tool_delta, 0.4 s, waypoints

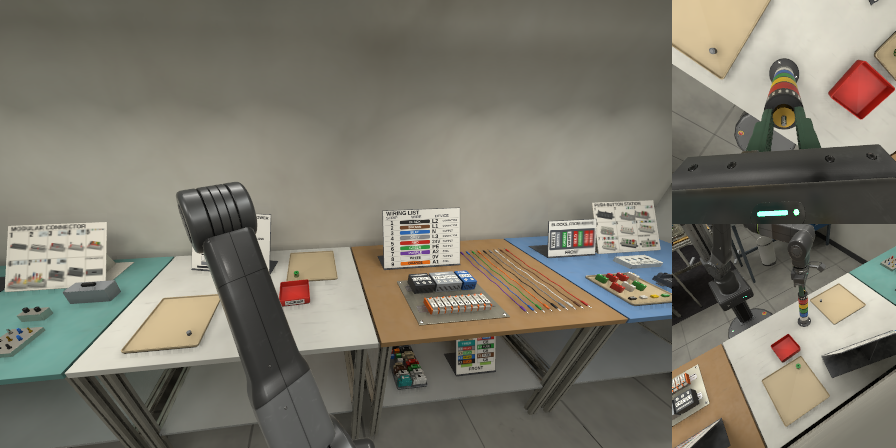R -366 474 649, 0 100 0, 65 0 76, 25. Camera 1528, 0 44 90, 100 0 0

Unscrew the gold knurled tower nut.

R500500500500500459475
